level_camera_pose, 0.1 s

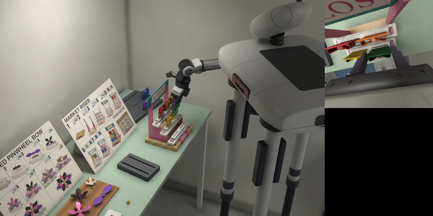R 68 1155 1837, -20 97 10, 45 0 89, 59. Base. Camera 2113, 0 54 84, 100 0 0
R517789709480597510545500589059 B500500500

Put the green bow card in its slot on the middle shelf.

R516791709479597511545500589049
